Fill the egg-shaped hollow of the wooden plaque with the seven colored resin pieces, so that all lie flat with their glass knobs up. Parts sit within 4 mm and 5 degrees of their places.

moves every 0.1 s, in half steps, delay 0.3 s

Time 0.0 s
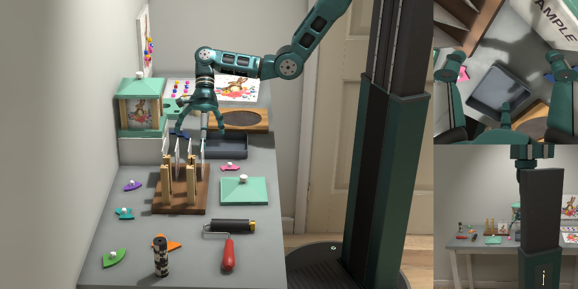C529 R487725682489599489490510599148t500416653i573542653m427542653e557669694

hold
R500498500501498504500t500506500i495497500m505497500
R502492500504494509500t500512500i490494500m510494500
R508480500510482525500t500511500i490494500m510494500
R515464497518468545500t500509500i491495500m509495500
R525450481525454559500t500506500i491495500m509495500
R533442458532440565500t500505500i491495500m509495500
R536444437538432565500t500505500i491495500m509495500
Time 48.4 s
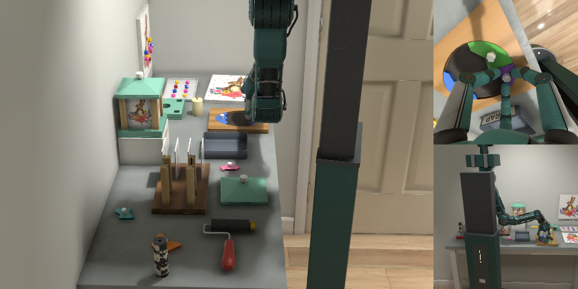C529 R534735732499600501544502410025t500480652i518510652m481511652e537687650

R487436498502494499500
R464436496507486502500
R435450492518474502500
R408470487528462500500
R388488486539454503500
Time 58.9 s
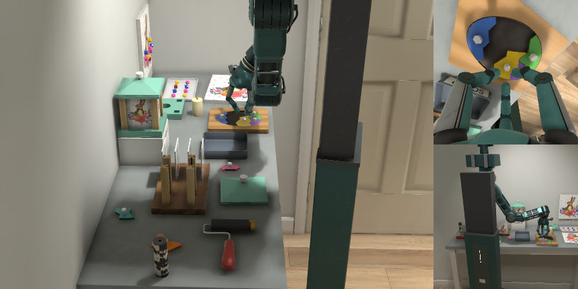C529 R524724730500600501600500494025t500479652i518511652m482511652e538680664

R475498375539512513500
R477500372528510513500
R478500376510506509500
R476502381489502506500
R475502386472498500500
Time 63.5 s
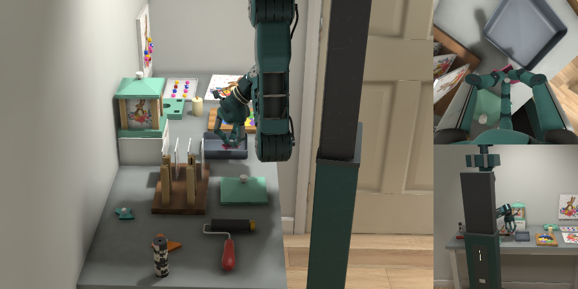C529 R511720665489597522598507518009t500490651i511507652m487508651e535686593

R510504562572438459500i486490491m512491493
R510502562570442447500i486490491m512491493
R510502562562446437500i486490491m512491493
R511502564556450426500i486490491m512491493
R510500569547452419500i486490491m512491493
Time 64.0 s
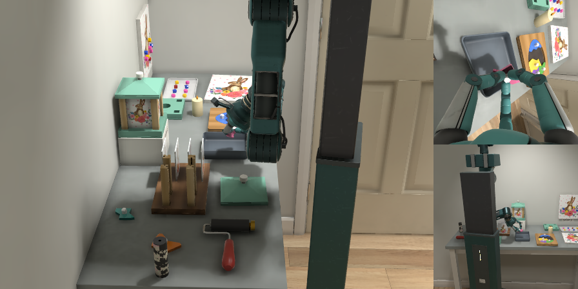C529 R514719682476571567567462564009t500490651i511507652m487508651e531685591

R508498569539456413500i486490491m512491493
R509496571527456411500i486490491m512491493
R509496571516456409500i486489491m512491493
R509496571504454407500i486489491m512491493
R506498570494452408500i486489491m512490493
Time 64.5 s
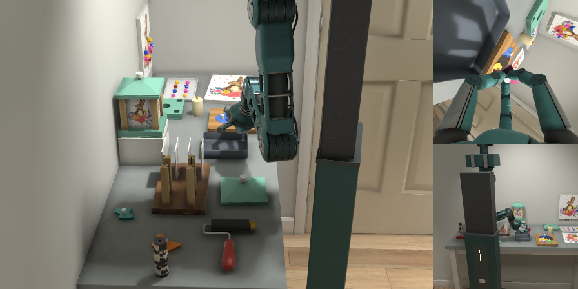C529 R517719700479549585491413548009t500490651i511507652m487508651e541687596

R508496569485448414500i486489491m512490493
R510496567476444417500i486489491m512490493
R511496564468440424500t500508495i486489490m512490492
R508496563462434431500i486489490m512490492
R508496563456428439500i486489490m512490492
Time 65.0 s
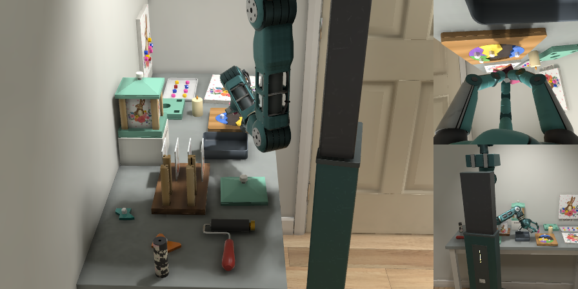C529 R519718719486562577413455520009t500490651i511507652m487508651e536691619

R508498563453426447500i487489491m511490493
R509498560448422457500t500508496i487489491m511490493
R509500559447422466500i487489491m511490493
R508512550453430477500i487488491m511490493
R506526538461444487500i487488491m511489493
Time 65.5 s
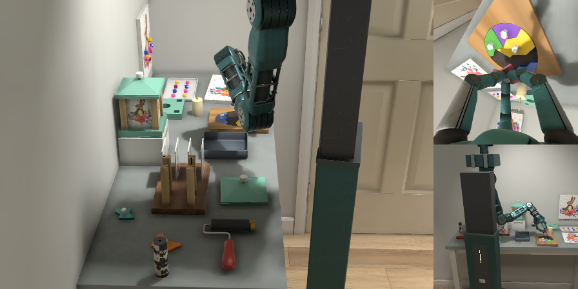C529 R522718736494591541408511463009t500490651i511506651m487508651e528688645

R504538522476466494500i487488491m511489493
R503540509489484500500i487488491m511489493
R500532500i487488491m511489492
R499518498500498500500i487488491m511489492
R499510498i487488491m511489492
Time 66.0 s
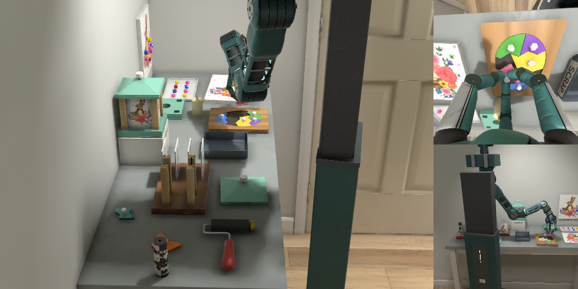C529 R524724747500600501444501417009t500490651i511506651m487508651e526678668

Ri487488491m511489493
Ri487488491m511489493
Ri487488491m511489493
Ri487488491m511489493
Ri487488491m511489493
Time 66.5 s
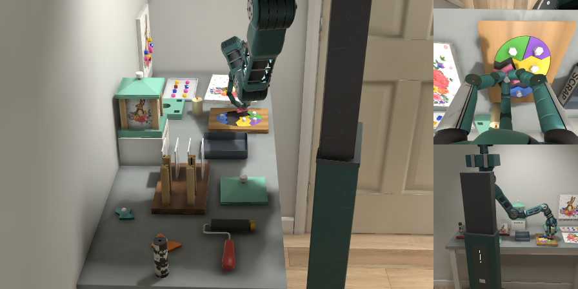C529 R524729747500600499447500415009t500490651i511506651m487508651e526677668

Ri488488491m511489492
Ri488488491m511489492
Ri488488491m510489492
R502502499500504500500t500509496i488487491m510489493
R501502497500510500500i488487491m510489493
R502502499500512500500i488487491m510488493
R502502499499510498500t500509495i488487491m510488493
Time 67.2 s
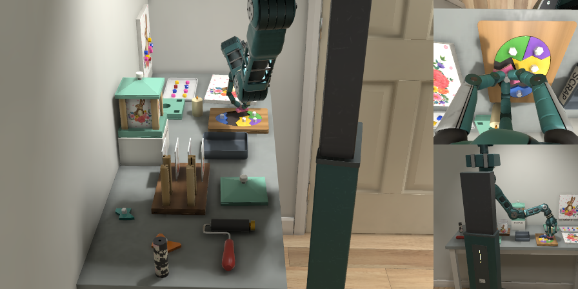C529 R524729747500600500446500416009t500490651i511506651m487508651e526678668

R502506499499506498500i488487491m510488493
R500512500i488487491m510488493
R500514500i488487491m510488493
R499512498i488487491m510488493
R499512498i488487491m510488493
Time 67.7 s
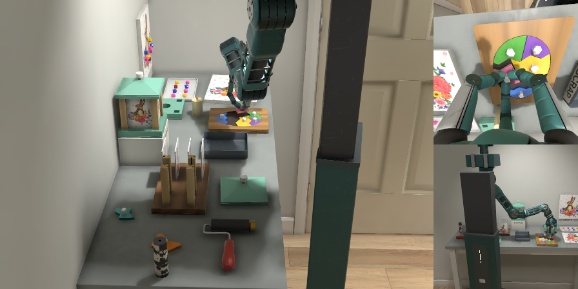C529 R524730747501600499440500420009t500490651i511507652m487508651e526677669

R500510500i488487491m510488493
R503508501i488487491m510488493
R504508501i488487491m510488493
R506508500i488487491m510488493
R506506500i488487491m510488493
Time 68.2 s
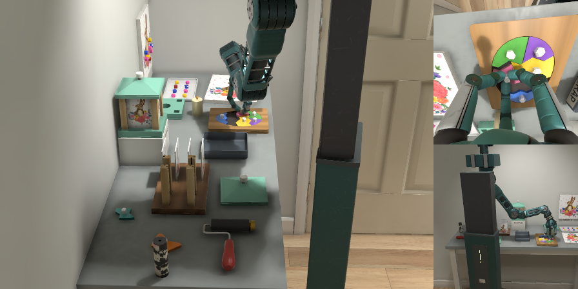C529 R524733747501600499440500420009t500490651i511506652m487508651e526677668

R504502501i488487491m510488493
Ri488487491m510488493
R500500500i488487491m510488493
Ri488487491m510488493
R500500500i489487491m510488493
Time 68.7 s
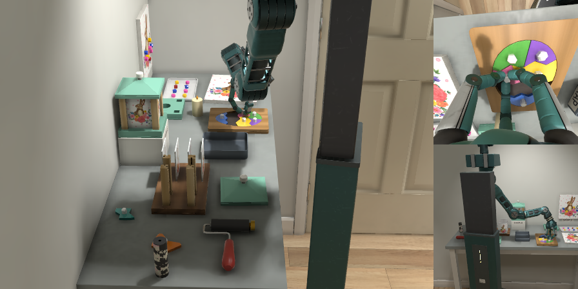C529 R525735747501600499440500420009t500490651i511506652m487508651e526677668

Ri489487491m510488493
Ri489487491m510488493
Ri489487491m509488493
Rt500507496i490491493m508491494
Rt500503499i496496498m503496498
Rt500499500i501500500m499500500
Rt500499500
Rt500498500i501501500m499501500
Rt500498500i502501500m498501500
Rt500496500i503502500m496502500
Rt500496500
Rt500494500i503502500
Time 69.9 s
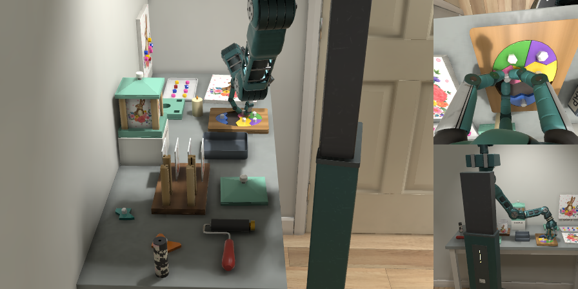C529 R526735747501600499440500420013t500488651i513508652m485509651e526677668

Rt500495501m500500501
hold
R500492500t500498501
R497482499503500501500
R486462490512502504500
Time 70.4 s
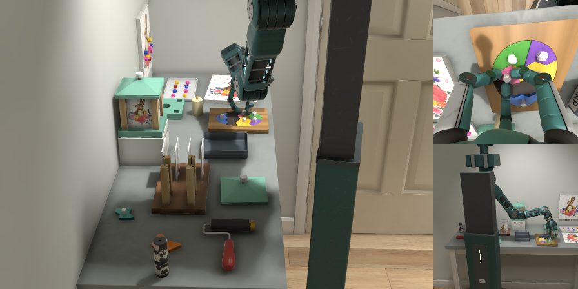C529 R526735747501600499440500420023t500481652i517510652m481511651e526677668

R467448474522504507500
R446454445537506514500
R430470419549506523500
R427468401549502524500
R436458396544496522500
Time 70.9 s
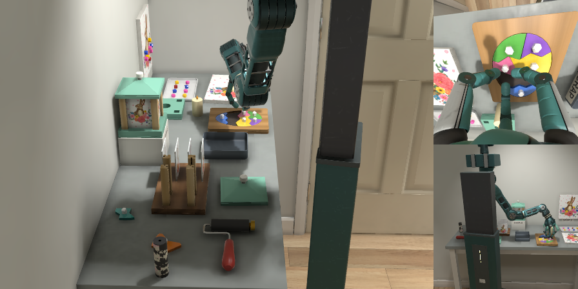C529 R522727745498600508438505421024t500479653i518510652m482510652e526681662

R444452395535490515500
R447452396527484509500
R443452397518478504500
R439452397515474499500
R435456398509472497500
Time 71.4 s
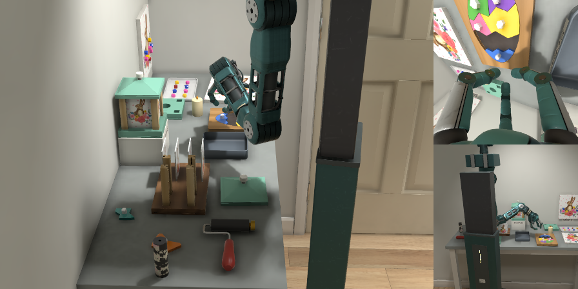C529 R504716721480586547436525427024t500479653i518510652m482510652e533691625

R431460400506468493500
R433468399501466491500
R436476396497464491500
R442486395493464492500
R448494393491464493500
